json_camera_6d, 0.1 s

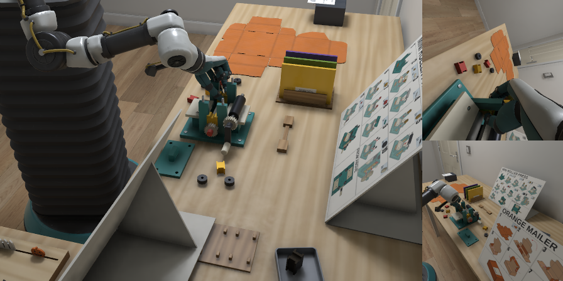R 29 -125 1224, 51 74 43, 24 -60 76, 15, tips 15 31 124, 24 61 125, 6 61 126, -10 43 56, -22 41 51. Base. Camera 720, -1 -79 -61
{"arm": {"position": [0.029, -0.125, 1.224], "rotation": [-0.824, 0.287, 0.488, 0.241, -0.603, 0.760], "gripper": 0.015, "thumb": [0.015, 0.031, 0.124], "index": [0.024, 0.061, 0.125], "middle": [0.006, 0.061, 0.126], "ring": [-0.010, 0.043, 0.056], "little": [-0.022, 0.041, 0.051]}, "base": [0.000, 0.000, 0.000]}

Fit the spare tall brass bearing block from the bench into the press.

{"arm": {"position": [0.028, -0.125, 1.224], "rotation": [-0.824, 0.286, 0.488, 0.241, -0.603, 0.760], "gripper": 0.019, "thumb": [0.015, 0.028, 0.124], "index": [0.025, 0.064, 0.125], "middle": [0.006, 0.064, 0.126], "ring": [-0.010, 0.043, 0.056], "little": [-0.021, 0.041, 0.052]}, "base": [0.000, 0.000, 0.000]}
